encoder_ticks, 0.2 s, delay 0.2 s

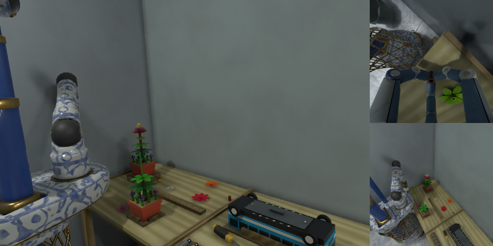R joints -50 48 0 131 13 1 40, 264 245 21, -1 1 -100, 100 -5 -1, 8, tips 0 -12 131, 10 6 132, -11 6 131. Torso joints 577. Base. Camera -552 -942 599, 83 53 -18, 53 -85 -6
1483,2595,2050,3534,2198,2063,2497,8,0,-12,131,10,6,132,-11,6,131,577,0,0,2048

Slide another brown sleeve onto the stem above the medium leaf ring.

1579,2467,2039,3614,2152,2112,2440,0,0,-7,128,2,1,126,-3,2,126,577,0,0,2048
